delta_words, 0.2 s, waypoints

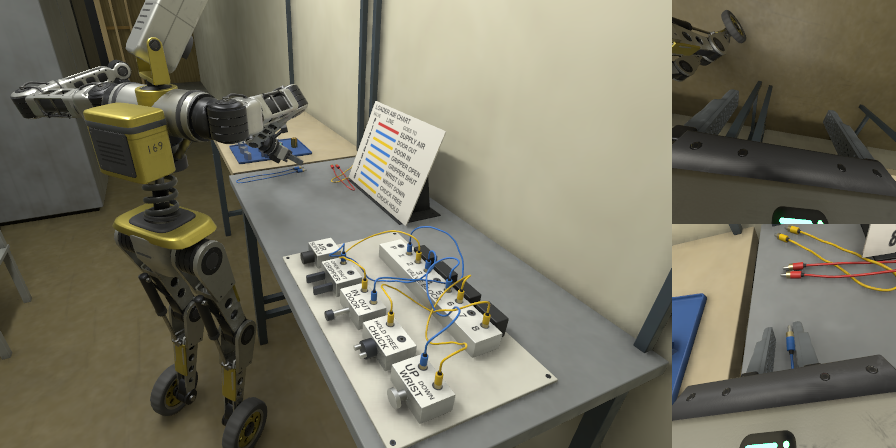R -150 562 1519, 69 59 42, 52 0 -86, 24. L -749 424 1479, 0 100 0, -38 0 93, 110. Base. Camera 1491, 0 49 87, 100 0 0

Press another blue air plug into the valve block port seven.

R right 1 down 5 near 1 cw 1 L right 0 B500500500
